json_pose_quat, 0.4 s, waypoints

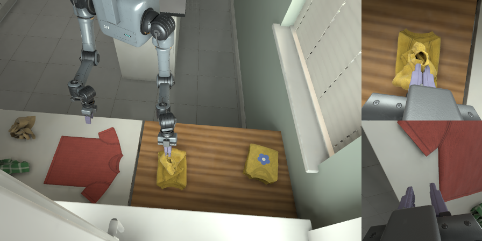R 454 -29 880, 23 -8 -97, 89 42 18, 34. L 449 506 941, 36 25 -90, 37 -92 -10, 5. Base. Camera 907 753 2093, -49 -21 -84, -46 89 5
{"right": {"position": [0.454, -0.029, 0.880], "rotation": [0.117, 0.537, 0.835, 0.030], "gripper": 0.034}, "left": {"position": [0.449, 0.506, 0.941], "rotation": [0.091, -0.958, -0.175, -0.207], "gripper": 0.005}, "base": [0.000, 0.000, 0.000]}

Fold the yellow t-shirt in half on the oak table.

{"right": {"position": [0.454, -0.030, 0.880]}, "left": {"gripper": 0.007}, "base": [-0.031, -0.014, 0.000]}
